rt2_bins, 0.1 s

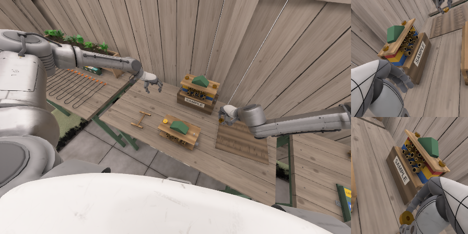R 553 -189 165, 0 0 -100, 91 42 0, 12, tips 15 30 134, 17 69 135, 7 49 68, -11 46 60. L 681 271 201, 0 0 -100, -48 88 0, 59, tips 12 -13 134, 26 -88 135, 7 -88 135, -11 -44 72. Base. Camera 127 14 769, 54 11 -83, 19 -98 0

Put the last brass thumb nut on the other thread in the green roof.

0 115 146 129 128 129 138 255 128 128 128 128 128 128 128 128 128 128 128 128 128 128 128 128 128 128 111 128 128 128 128 128 128 128 128 128 128 128 128 128 128 128
